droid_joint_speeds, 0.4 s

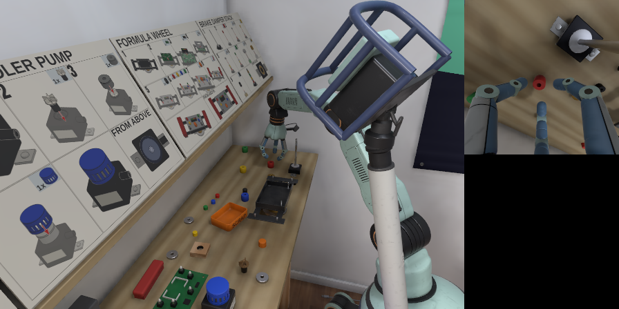R joints 23 19 70 7 73 -139, 554 -196 63, 10 -2 -99, -42 90 -6, 47, tips 0 -35 147, 26 15 147, -26 15 147. Torso joints 26. Base. Camera -172 880 691, 60 -67 -43, -76 -65 -4

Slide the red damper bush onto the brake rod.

[0.00, 0.01, -0.01, 0.02, -0.01, -0.02, 0.69, 0.000, 0.009, 0.001, 0.011, 0.005, 0.003, -0.011, 0.005, 0.003, 0.000, 0.000, 0.000, 0.000]
